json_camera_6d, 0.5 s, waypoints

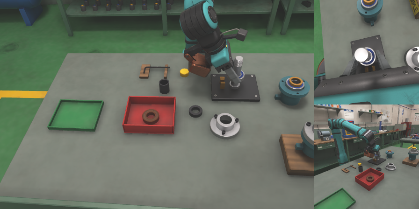R 248 -99 886, 60 58 55, -10 73 -67, 51. Camera 662, -7 -68 -73
{"arm": {"position": [0.248, -0.099, 0.886], "rotation": [0.792, -0.354, -0.498, -0.095, 0.733, -0.673], "gripper": 0.051}}

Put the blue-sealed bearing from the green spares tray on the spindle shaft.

{"arm": {"position": [0.250, -0.080, 0.906], "rotation": [0.793, -0.352, -0.497, -0.095, 0.734, -0.672], "gripper": 0.041}}
